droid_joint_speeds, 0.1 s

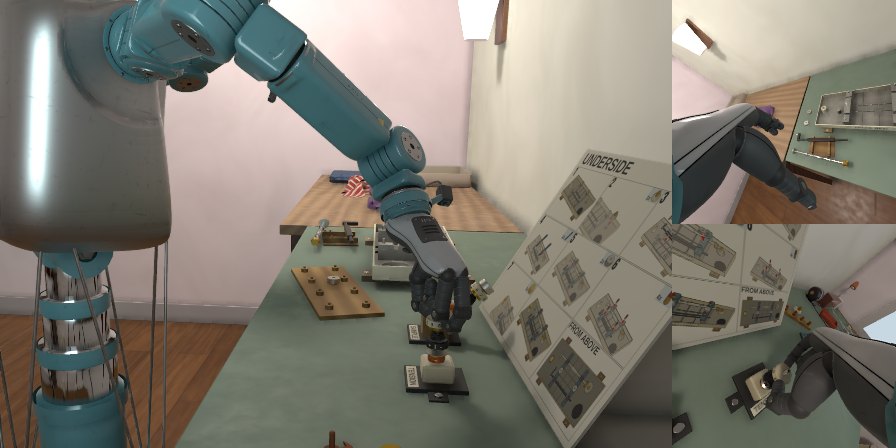R joints 80 111 -112 96 51 -63 118, 155 -726 70, 0 0 -100, -38 -93 0, 13, tips 18 27 107, 17 65 108, 6 45 63. L joints 92 -8 -63 90 44 -115 77, 464 -91 347, 0 0 -100, -100 0 0, 96, tips 15 12 123, 21 -106 124, 4 -106 125. Torso joints 323. Base. Camera -416 -1132 332, 69 70 -19, 72 -70 2

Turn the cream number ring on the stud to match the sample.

[0.07, -0.31, 0.05, -0.38, 0.55, -0.57, 0.62, 1.00, 0.000, 0.000, 0.000, 0.000, 0.000, 0.000, 0.000, 0.000, 0.000, 0.00, 0.00, 0.00, 0.00, 0.00, 0.00, 0.00, 0.00, 0.000, 0.000, 0.000, 0.000, 0.000, 0.000, 0.000, 0.000, 0.000, 0.000, 0.000, 0.000, 0.00]
